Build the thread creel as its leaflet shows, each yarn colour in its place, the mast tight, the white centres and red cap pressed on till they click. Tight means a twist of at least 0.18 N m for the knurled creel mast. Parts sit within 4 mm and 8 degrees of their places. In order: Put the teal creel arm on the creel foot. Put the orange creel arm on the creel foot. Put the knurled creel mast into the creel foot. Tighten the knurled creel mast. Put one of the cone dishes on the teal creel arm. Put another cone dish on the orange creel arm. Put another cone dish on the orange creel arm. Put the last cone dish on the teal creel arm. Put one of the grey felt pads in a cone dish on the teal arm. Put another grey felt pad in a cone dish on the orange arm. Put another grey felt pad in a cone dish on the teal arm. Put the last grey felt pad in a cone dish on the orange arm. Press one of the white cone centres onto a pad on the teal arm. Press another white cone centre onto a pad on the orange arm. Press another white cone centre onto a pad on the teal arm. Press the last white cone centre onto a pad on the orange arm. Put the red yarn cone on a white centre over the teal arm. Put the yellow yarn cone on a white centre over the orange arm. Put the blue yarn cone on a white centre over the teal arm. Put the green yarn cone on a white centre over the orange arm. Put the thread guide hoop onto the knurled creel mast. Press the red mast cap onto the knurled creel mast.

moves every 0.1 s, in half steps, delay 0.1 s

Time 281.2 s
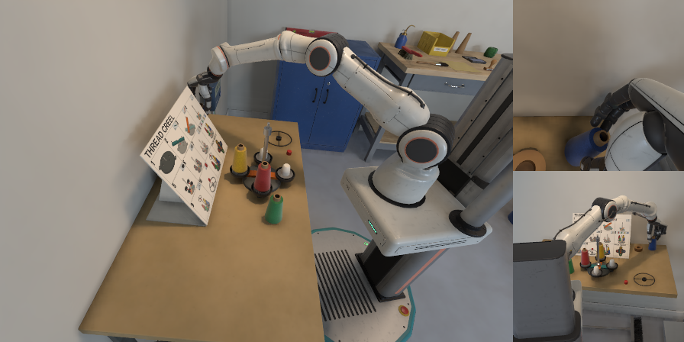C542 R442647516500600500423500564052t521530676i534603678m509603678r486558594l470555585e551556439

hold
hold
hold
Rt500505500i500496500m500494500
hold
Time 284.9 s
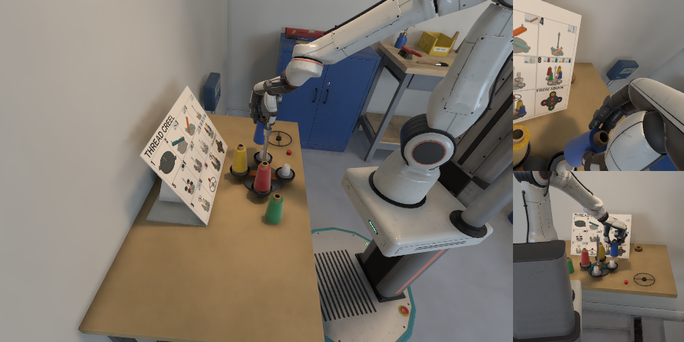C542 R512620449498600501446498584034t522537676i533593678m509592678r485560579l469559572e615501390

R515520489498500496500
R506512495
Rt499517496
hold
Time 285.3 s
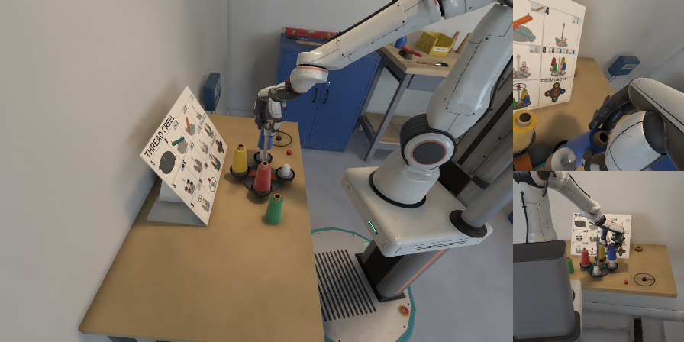C542 R515623446500600501446499584034t522537676i533593678m509592678r485560579l469559572e617501389

R500498500499500498500
hold
hold
R498504501
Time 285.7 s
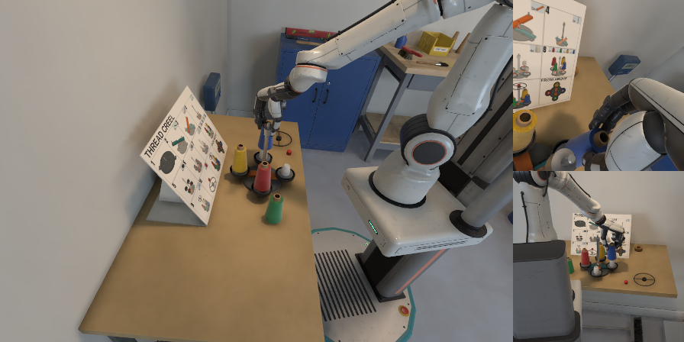C542 R515623446501600500446500584034t521537676i533593678m509592678r485560579l469559572e617501390

R496510502502500499500
R498516501
R500520500
R502522499
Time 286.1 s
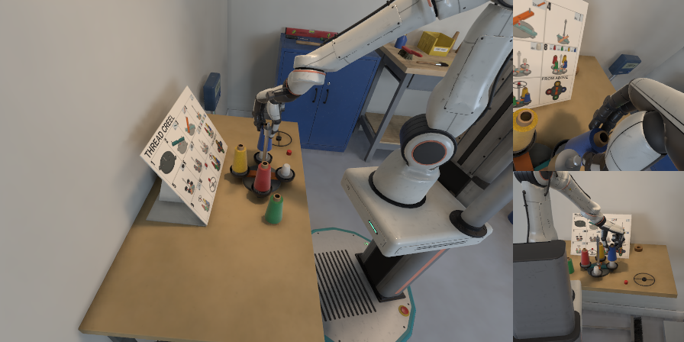C542 R514625447501600501446500584034t521537676i533593678m509592678r485560579l469559572e615501390

R502522499
R502520499501500502500
R502520499
R500522500
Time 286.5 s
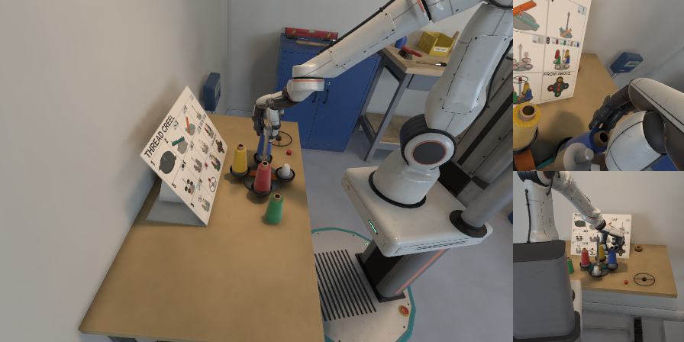C542 R515631447501600501446499584034t521537676i533593678m509592678r485560579l469559572e612501392

R500520500
R502512499
R502502499
hold
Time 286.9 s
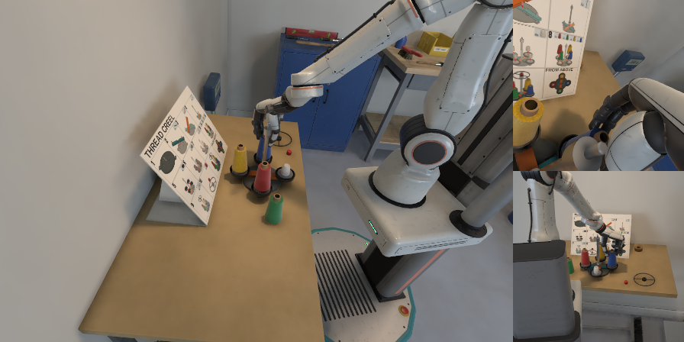C542 R515635447501600501446499584034t521537676i533593678m509592678r485560579l469559572e609502393

hold
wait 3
R499500503m500489496
hold
hold
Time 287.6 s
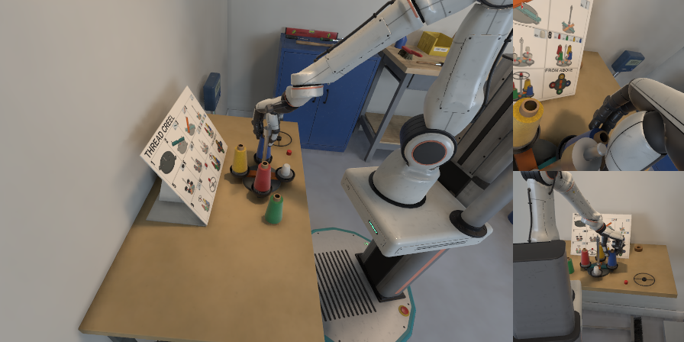C542 R514635447501600501446499584034t521537676i533593678m509592678r485560579l469559572e608502393

hold
R502500499t500509498i500497499m500494498
Rt500501500i499500500m500499500
R500502500t500499500i500501500m500501500
Rt500499500i500502500m500502500
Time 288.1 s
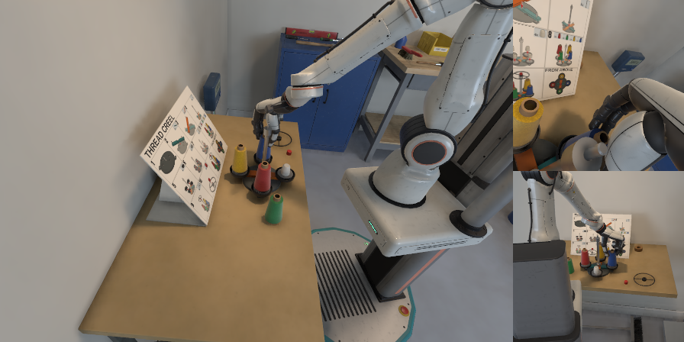C542 R514635447501600501446499584036t521535677i533593678m509593678r485560579l469559572e608502393

Rt500499500i500502500m500502500
R502498499t500498500i500503500m500503500
R502494499t500493500i500507500m500509500r500500504l501498504
R502492499t500494500i500507500r500498505l500498504
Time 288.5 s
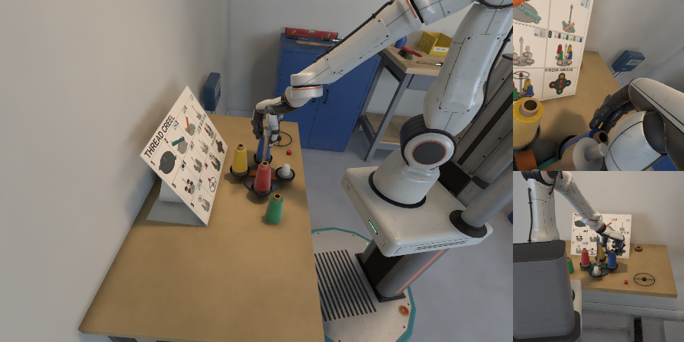C542 R514635447501600501446499584041t521533677i533597678m509596678r485560580l469559572e608502393

R500484500t500498500r501496506l501497508
R500476500r500498508l500499505
R500466500l501500504
R504462498r500501505l501500502
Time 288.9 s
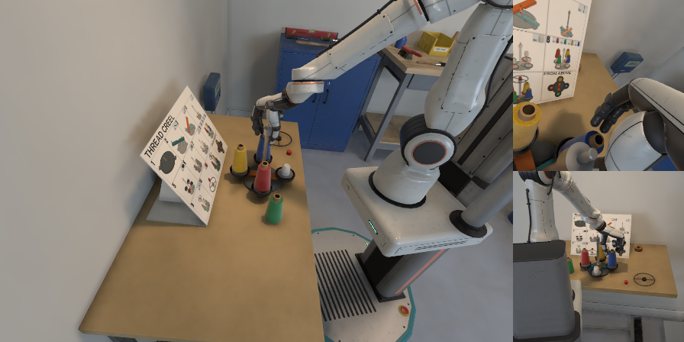C542 R514631447501600501446499584052t521530677i533603678m509603678r486557589l469556580e610501392

R509458491500504500500r500500503l501500502
R517454481500510500500r500500503l500500502
R535462457497522499500l500500502
R549474430497534499500r500500501
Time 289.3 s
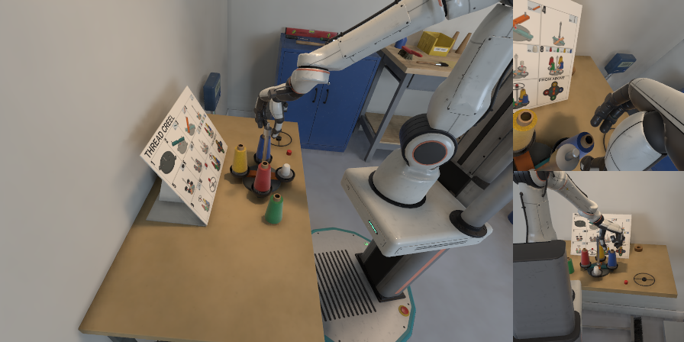C542 R517621444500600502451498587052t521530677i533603678m509604678r486557593l469556583e619501389

R552490409499546498500l501499501
R547502398499552498500
R533514392496554497500
R519522387496552497500
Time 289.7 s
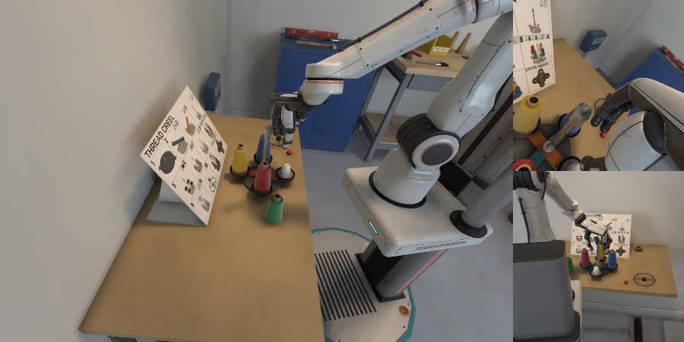C542 R528619424499600502485498599052t521530677i533603678m509604678r486557594l470555584e628502389

R503526386496540495500
R495528387494530496500
R489528388495520498500
R485528394495510498500
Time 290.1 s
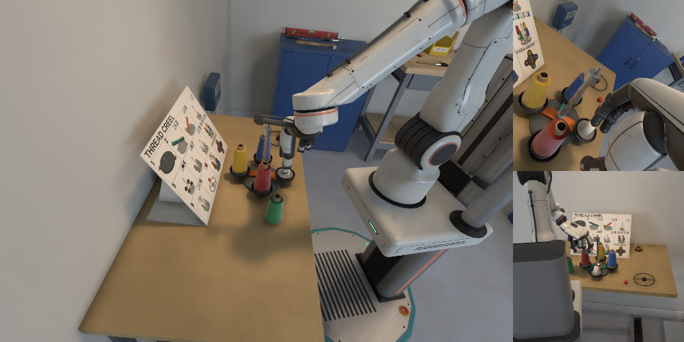C542 R529624402499600502512498599052t521530677i533603678m509604678r486557594l470555584e613501388

R487530411495504498500
R488532433
R491532458
R495528480
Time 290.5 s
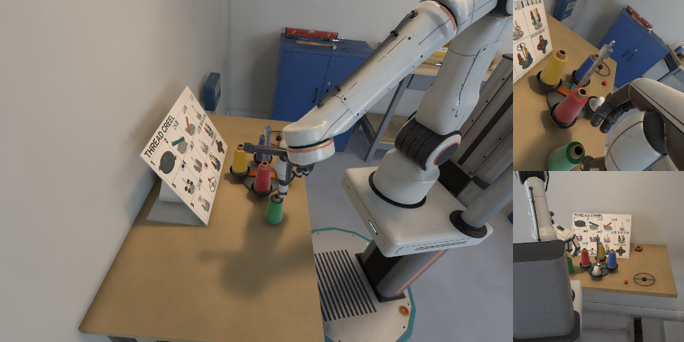C542 R526631381500600502517498599052t521530677i533603678m509604678r486557594l470555584e600503381

R499518494
hold
hold
hold
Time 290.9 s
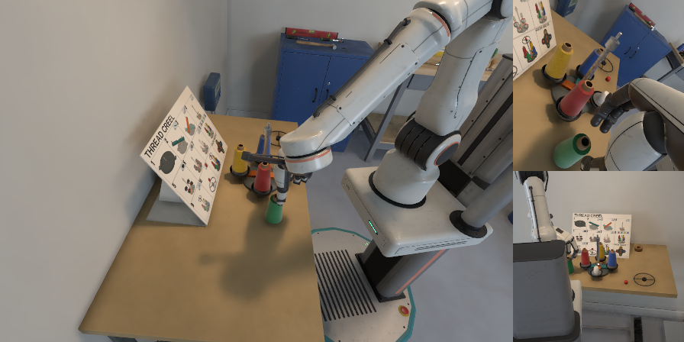C542 R525635379500600501517499599052t521530677i533603678m509604678r486557594l470555584e596504380

R495514503497500499500
R491530504
R490540502
R492540502
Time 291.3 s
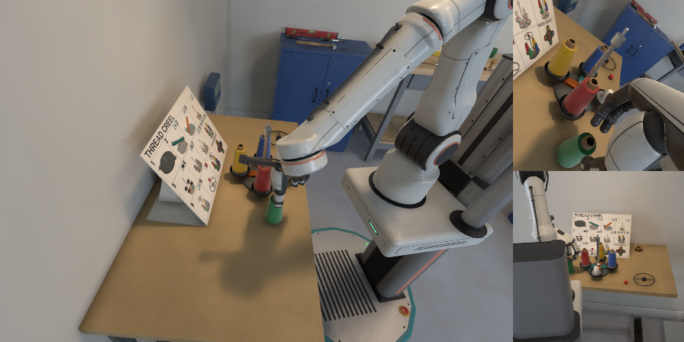C542 R524638379501600499517501599052t521530677i533603678m509604678r486557594l470555584e594505379

R496534502
R499528503
R501514502
hold
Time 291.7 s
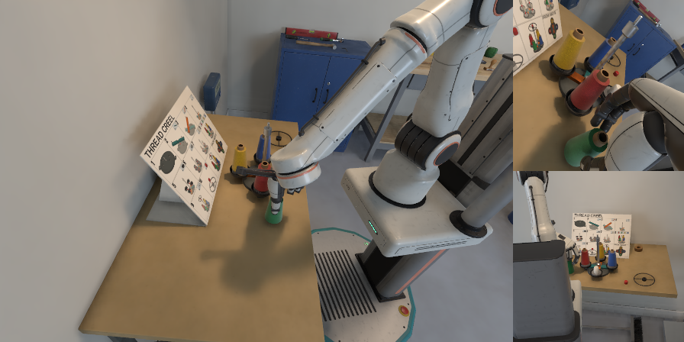C542 R523647380501600499517500599052t521530677i533603678m509604678r486557594l470555584e588507376

R503498501
hold
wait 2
Rt500505500i500496500m500494499
hold
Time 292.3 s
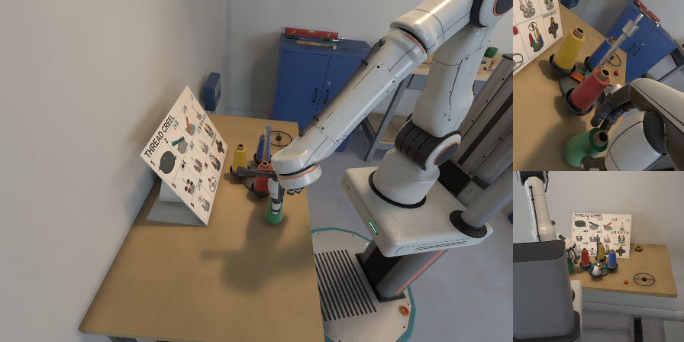C542 R523647380500600499517501599052t521530677i533603678m509604678r486557594l470555584e588507376

Ri500496500m500494499
Rt500504500i500496500m500495500
Ri500496500m500496500
Rt500504500i500496500m500496500
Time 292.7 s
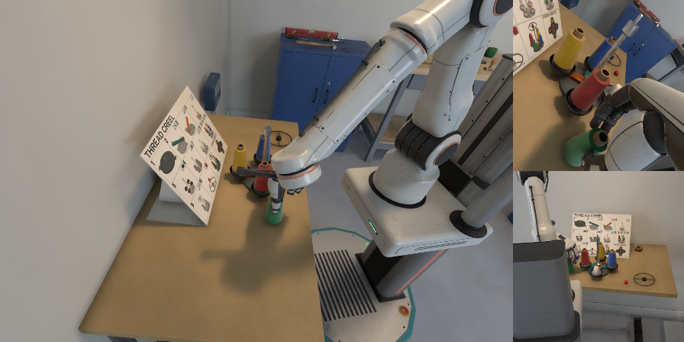C542 R523647380500600499517501599040t521535677i533598678m509596677r486557594l470555584e588507376

Rt500499500i500496500m500501500
Ri500496500
Rt500505499i500499500m500498499r500500499
Rt501513497i500498499m500494498r500500496l500501497
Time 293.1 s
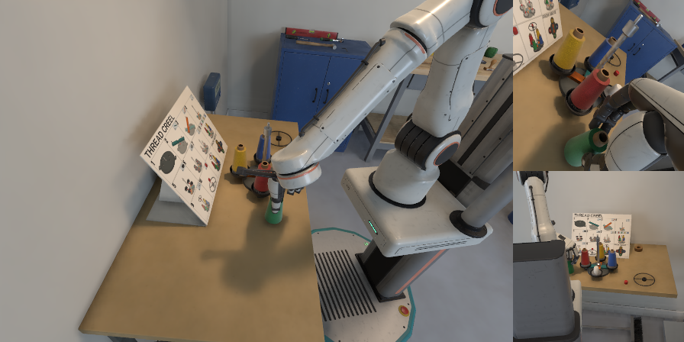C542 R523647380500600499517501599038t521535677i533594678m509596678r486557594l470555584e588507376

Rt501512498l501501496
Rt501511498i499496499m500494499r500500496
R501492502t501511498i499495499r500500496l501501496
R501478502r500500496
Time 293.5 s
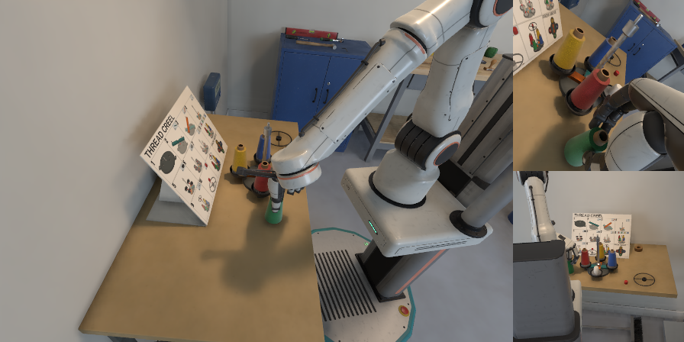C542 R523647379500600499517501599035t521538676i534595678m509595677r486557590l470556581e588507376

R507464510500502500500t501512497i499494498m499493497r500501496l500501497
R517454523500504500500r500501496l500501497
R529448544500506500500t501514497i499493498m500492497r500501496l500501497
R539444568500506500500t501516497r499501496l500501497
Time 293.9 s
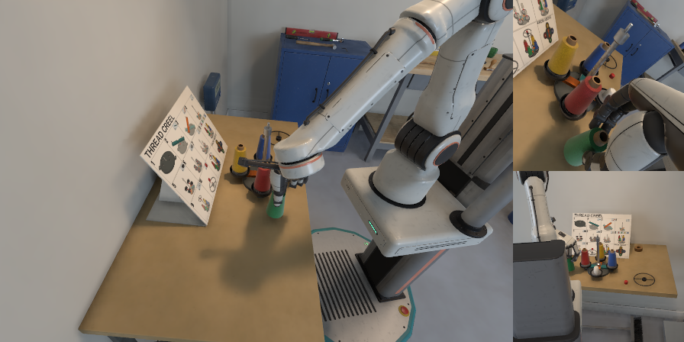C542 R524641381501600499518501598034t521538676i533594678m509594678r486558586l470558577e593505379

R539442588500506500500t501517496i499492499m500492498r499501497l500501497
R530444601r499502498
R522448607502498499500i499492498m499491497r500502498
R516458605
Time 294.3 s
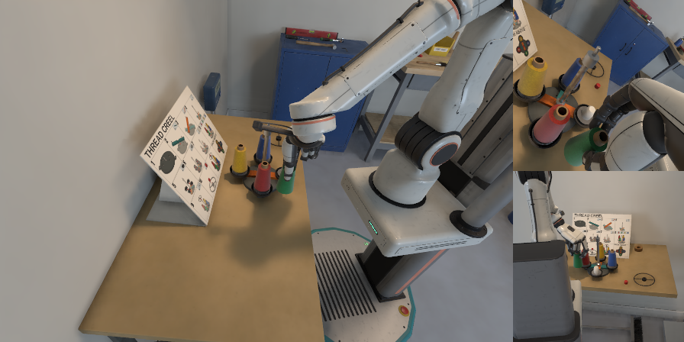C542 R532627399500600498521502598034t521539677i533594678m509594678r486559581l469559573e611501388

R511470594504496498500
R506486579504496500500
R505502557504496500500
R502516532
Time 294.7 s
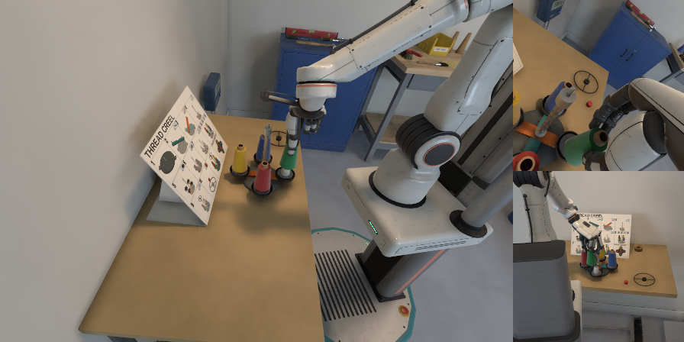C542 R534621418500600497518503598034t521539677i533594678m508594678r486560580l469559572e622501390

R500518513
R500510504
hold
hold
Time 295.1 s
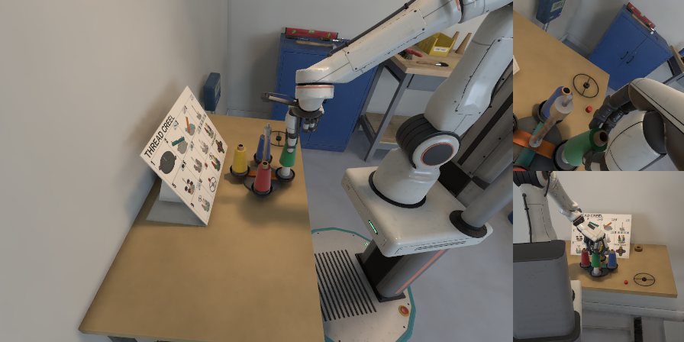C542 R535624424500600498517502599034t521539677i533594678m508594678r486560580l469559572e620501389

hold
R499504498503498496500
R499508498
R497516499
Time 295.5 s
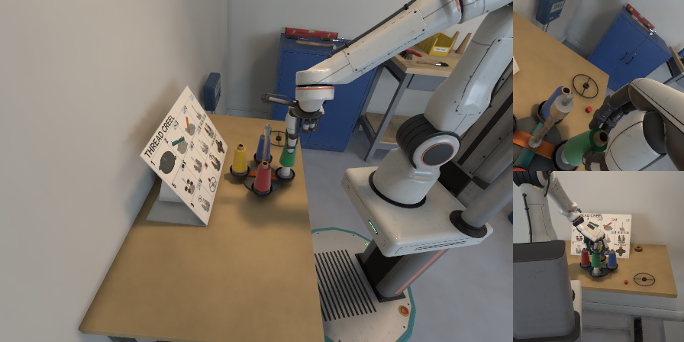C542 R535624424501600499516501599034t521539677i533594678m508594678r486560580l469559572e619501390

R500520500
R502520499
R500520500500500500500
R500522500
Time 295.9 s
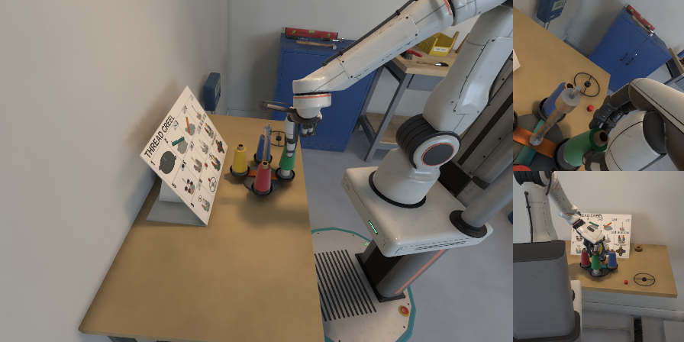C542 R535628424502600500516500599034t521539677i533594678m508594678r486560580l469559572e616501390

R500522500
R503520501
R503518501
R500512500
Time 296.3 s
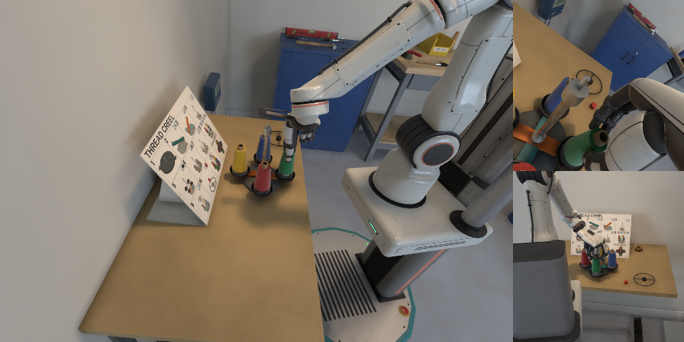C542 R535633424502600500516500599034t521539677i533594678m508594678r486560580l469559572e612501390

hold
R500498500
hold
Rt501513497i499494499m500493498
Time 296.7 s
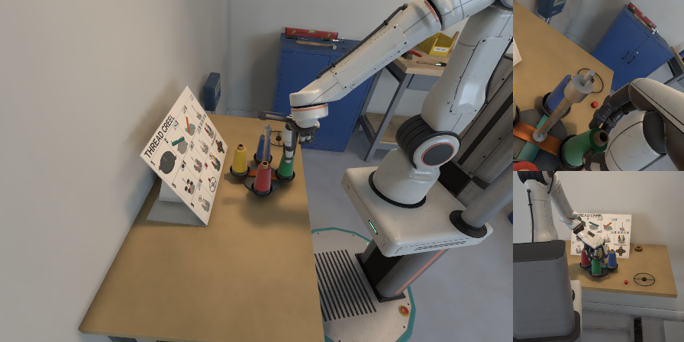C542 R535635424502600500516500599034t521539677i533594678m508594678r486560580l469559572e610501390

R500500500t500504499i500498499m500498499
R500502500t500499500i500501500m500501500
Rt500499500i500501500m500501500
Rt500499500i500502500m500502500
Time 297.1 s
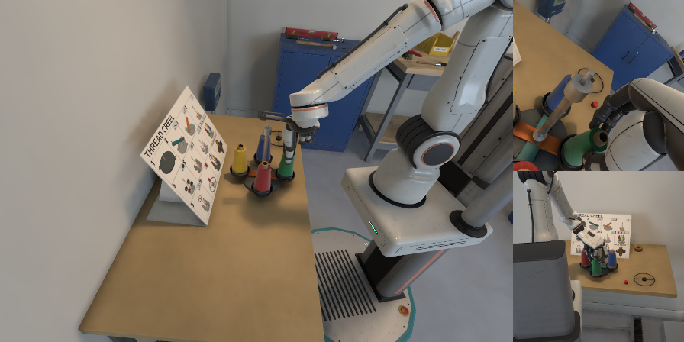C542 R535635424502600500516500599036t521537677i533595678m508595678r486560580l469559572e610501390

Rt500498500i500502500m500502500
Rt500494500i500506500m500506500r500499502l500499502
R501496502t500493500i500507500m500507500r500496504
R501492502t500495500i500505500r500498508l501497507
R500486500r500499506l501498505
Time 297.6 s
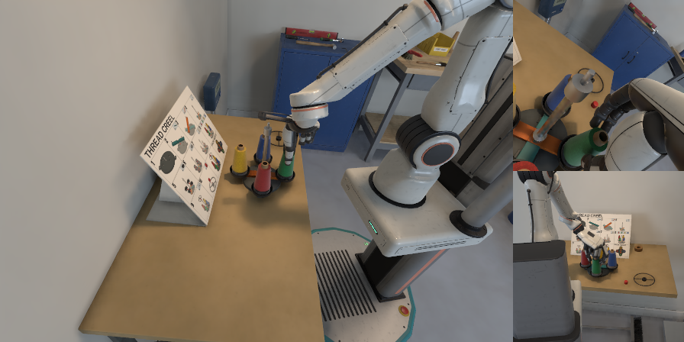C542 R535635424502600500516500599048t521532677i533601678m508601678r486558582l469558574e610501390

R502480499r500500504
R502474499r500500503l500500502
R500472500r500500503l500500502
R501474502r500500503l501500502
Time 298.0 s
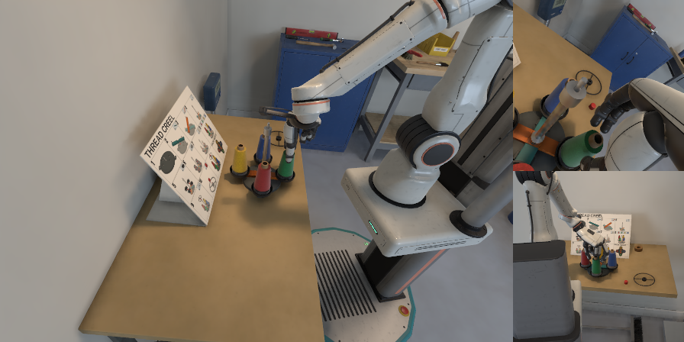C542 R535632424502600500516500599052t521530677i533603678m508603678r486557588l469556579e614501390

R501478502r500500503l501500502
R501486502r500500503l501500502
R500494500l500500503
hold
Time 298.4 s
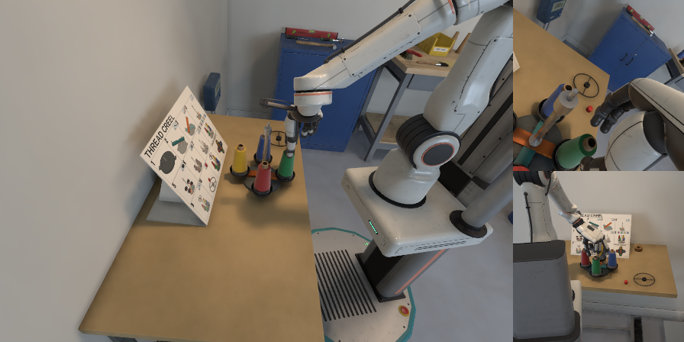C542 R535626424502600500516500599052t521530677i533603678m508603678r486557593l470556582e617501390

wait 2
Rt500495501i499507502m500494497
Rt500482502i496522503m499476482
Rt501471502i494531502m499465459
Rt500463498i493534497m500468439
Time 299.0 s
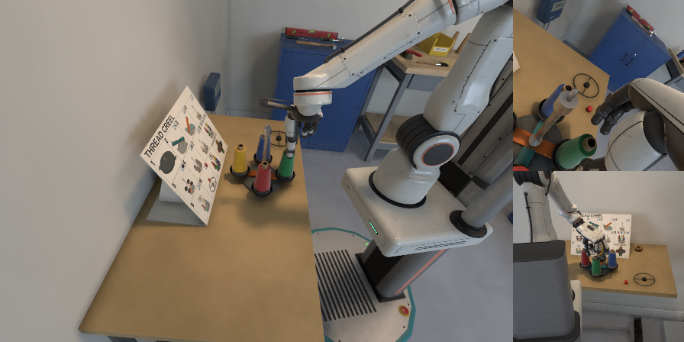C542 R535626424502600500516500599059t521523678i532613680m508593672r486557594l469556584e617501390

Rt500473496i492522495
Ri494511496m501496478
Rm501499492
Rm501501494
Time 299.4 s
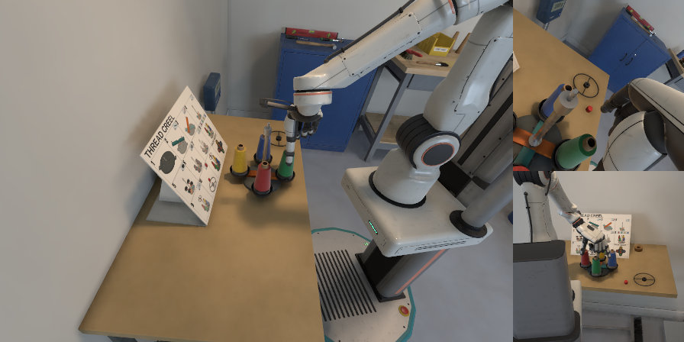C542 R535626424502600500516500599097t521486676i522647677m508561611r486557594l469556584e617501390

hold
hold
hold
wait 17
R499486512500494500500t500508502i500497501
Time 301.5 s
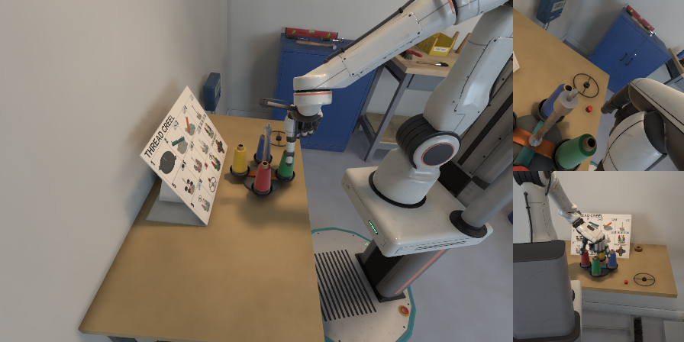C542 R535626424502600500516500599098t521485675i521645677m509562606r486557594l469556584e617501390

R500472524500486500500t500513502i500491501
R502468541500476500500t500516501i500489500
R501470553500468500500t500511500i500490500
R501474557500464500500t500509499i500490499
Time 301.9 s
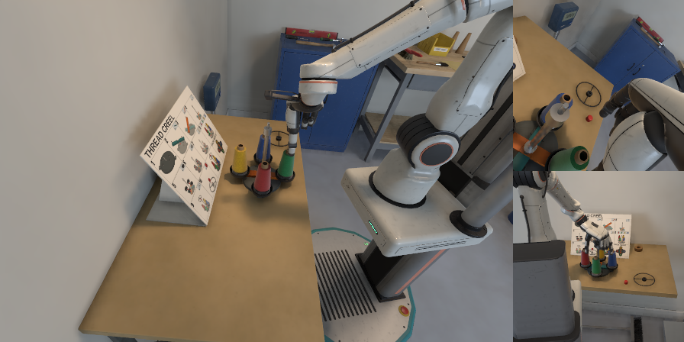C542 R535621431502600499502501600076t521500677i522634678m509562606r486557594l469556584e624501389

R500478555501464502500t500511500i500488500
R497484555501466502500t500512500i500489500
R495486555503466501500t500512500i500488500
R494492554503464501500t501509498i500488493
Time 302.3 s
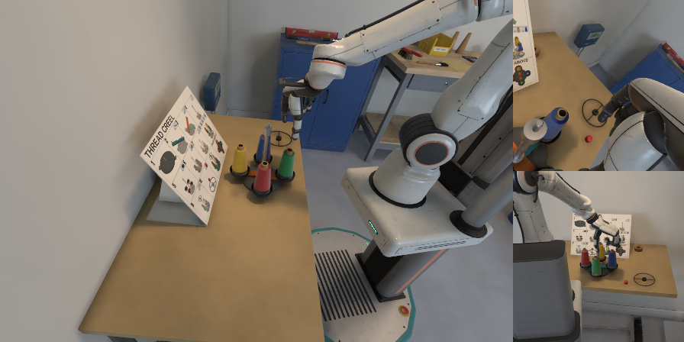C542 R534617443503600499475502597056t521513677i522620678m509562606r486557594l469556584e632503385

R494496554502464504500t500508494i500488487
R493502556502466504500t500509487i502489480
R494506558502466504500t500508485i502490486
R494512554502468504500t500503492i501496493
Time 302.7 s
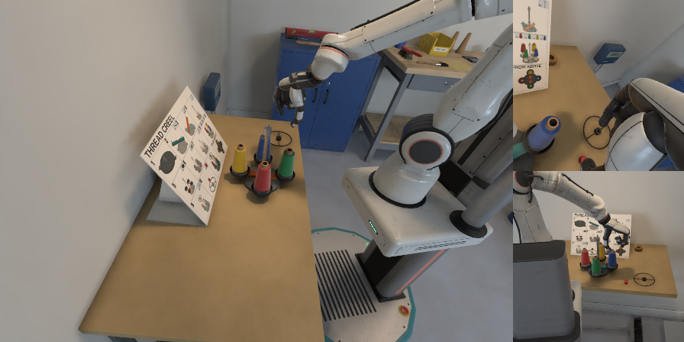C542 R532616455502600499450502586034t522527667i523602660m509562606r486557594l469556584e631503382

R494514549504472503500t501506491i500497499
R495516545503478501500i500497499
R497516541501482502500
R497518537501484502500t501502498i500498500
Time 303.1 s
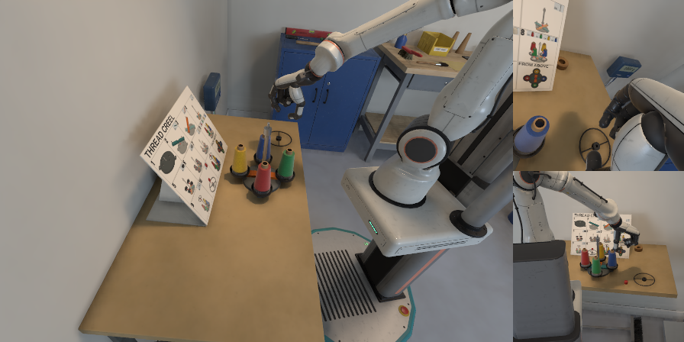C542 R531620466502600500433502574025t523533656i524597656m509562606r486557594l469556584e623502385

R500518533501484502500t501502499
R500520533501484502500
R501520530501484502500t500503500
R500522529501484502500
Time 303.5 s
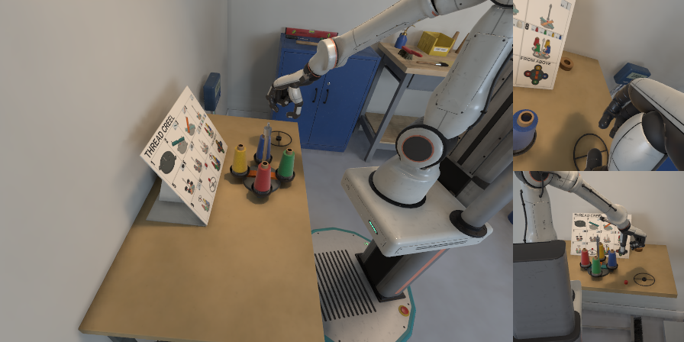C542 R531624473501600499424501565022t524535654i524596657m509562605r486557594l469556584e616501391

R500522529501482502500
R503526530501480502500
R502528532501480502500
R502532532501478502500
